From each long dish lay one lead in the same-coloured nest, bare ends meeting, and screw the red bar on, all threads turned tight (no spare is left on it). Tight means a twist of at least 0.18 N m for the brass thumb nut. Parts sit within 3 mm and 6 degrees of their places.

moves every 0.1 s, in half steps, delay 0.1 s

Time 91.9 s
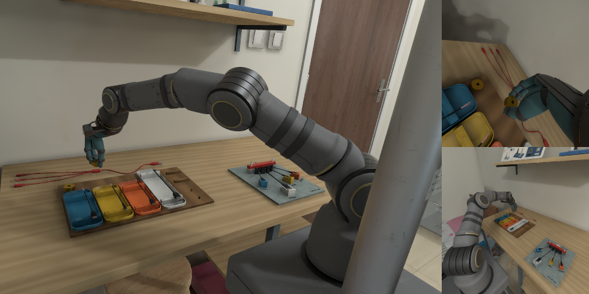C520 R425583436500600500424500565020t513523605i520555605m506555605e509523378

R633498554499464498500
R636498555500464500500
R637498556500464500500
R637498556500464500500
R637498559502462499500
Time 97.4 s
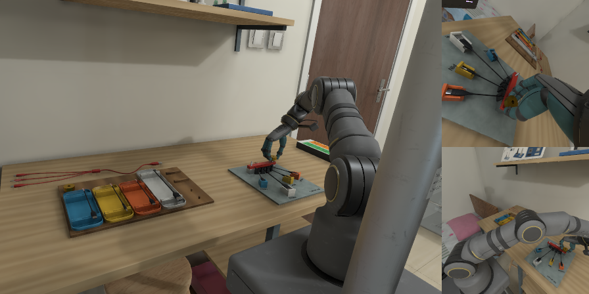C520 R553590489500600500405500469019t512523605i520555605m506555605e568525426

R499500498500626500500
R499500498500638500500
R502500499500644500500
R502502499500646500500i500495499m499496499
R502502499500646500500
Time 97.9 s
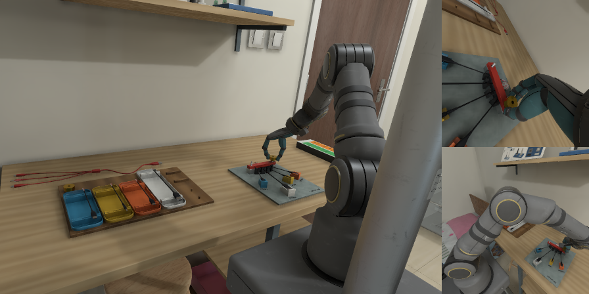C520 R553590489500600500416501554020t512522605i520554605m506554605e566507412

R502502499500636500500
R502502499502620499500
R500502500502600499500
R500502500503582500500
R498502501502570499500e392522479
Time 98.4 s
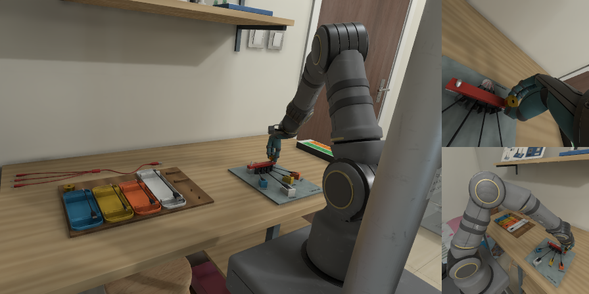C520 R553590488500600499487501599019t512524604i521556605m505555605e555499400

R498500501502562499500
R498500501500560497500
R500500503500560497500
R500500503500564497500
R500500503500572497500
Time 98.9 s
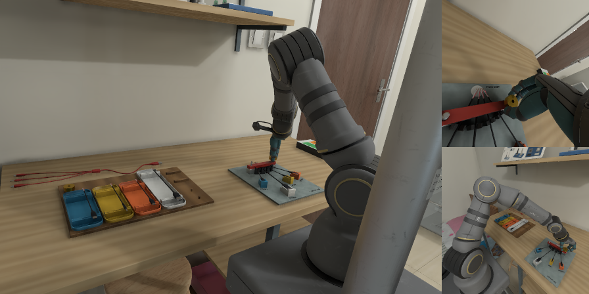C520 R553590488499600499531501595019t512524604i521555605m505555605e535504396

R500500503500592497500
R500498503500612497500
R498498501499630496500
R498500501499640496500
R498500501499646496500e514614590
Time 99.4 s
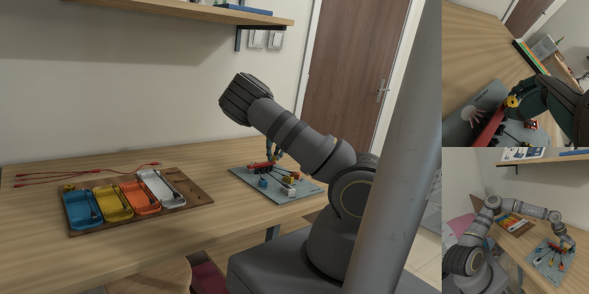C520 R553590489498600500586502552019t511523605i521555605m505554605e514527397

R500500500498646494500t504512496i498494498
R500502500498640494500
R502502499496626495500
R503500497497588497500
R503500497496550498500
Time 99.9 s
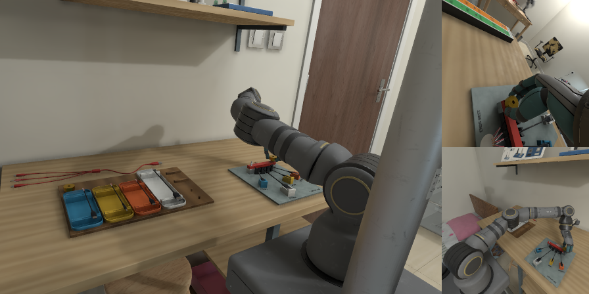C520 R552590489500600501592501460019t511523604i520555605m504556606e524543416

hold
hold
hold
hold
hold
R502500499499496498500t502506499i499497499m500498499
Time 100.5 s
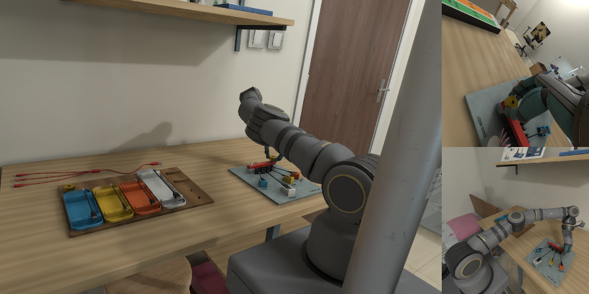C520 R552590489500600501585500447019t511523604i520555605m504555606e531545422

R500500500499488498500t500501500i500500501m500500501
R499500498499466498500t500499500i500501500m500501500
R499500498499442498500t500499500i500502500m500502500
R499500498500410500500t500498499i500502499m500502499e414482421
R500498500500386500500t500497500i500503500m500503500
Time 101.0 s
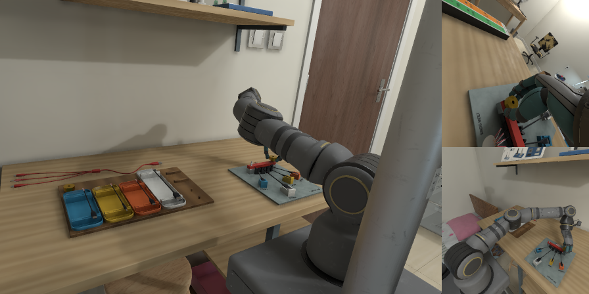C520 R552590489500600500594500465023t511521604i520557605m504557606e526544418

R500498500499368498500i500503500m500504500
R502498499500360497500
R502500496500358497500t501499500
R502500496500360497500m501501500
R502502496500368497500
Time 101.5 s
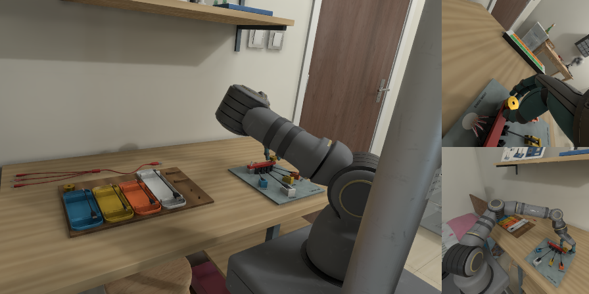C520 R552590489498600500585502553030t512519604i520560605m504561606e513532400

R502502499500376497500
R502500499503392497500
R500496500504408499500
R498494501504420499500
R500492503503426500500
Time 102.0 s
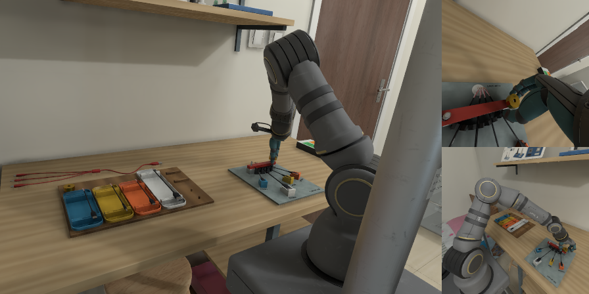C520 R553591488500600499523502597030t512518604i520560605m505561606e533506397

R500492503503424500500e619468519
R500492503502418499500
R498492504500400500500
R498494504501382502500
R500496503501368502500
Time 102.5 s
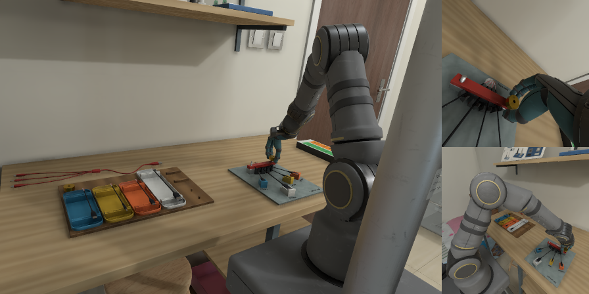C520 R552591488501600499465502594030t512518604i520560605m505561606e556499400

R500498503501362504500
R500498500500360503500
R502500499500358503500
R503502497498358501500
R504504499498358501500
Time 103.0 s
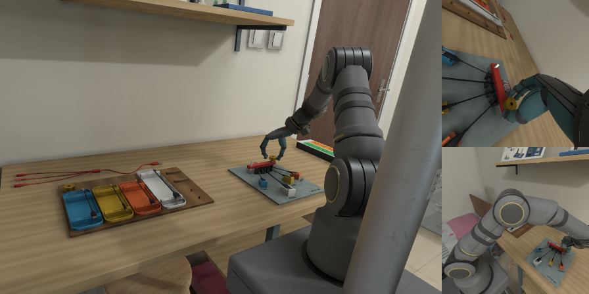C520 R552590489501600501403500525030t512518604i520560605m505561606e567508413

R504502499497362500500
R503502497497368500500
R503500497497404500500
R502500496
R500498497500478500500
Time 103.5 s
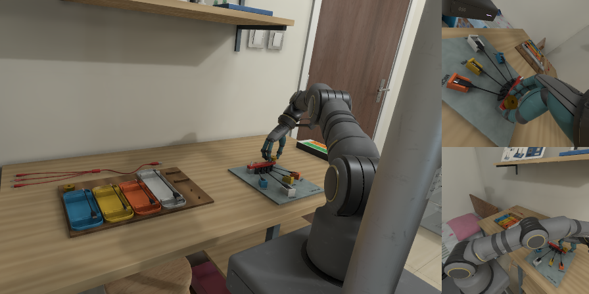C520 R552590489500600500418500442030t512518604i520560605m505561606e568533429

hold
hold
hold
R501498502500502500500t501504501i500495500m500494500
R500498503500504500500
R500498503500508500500t500504500i500495500m500494499
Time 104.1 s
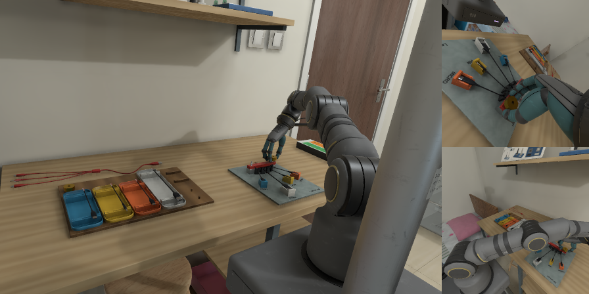C520 R553590489500600500422500438029t512519604i520560605m505560606e568536430

R500500500500512500500t500506500i500494500m500494500
R500500500500520500500t500501500i500499500m500498500
R500500500500530500500t500505499i499497499m500497499
R501500502500552500500t501509497i499496498m500496497e504436473
R501500502500576500500t502510497i499495498m500495497
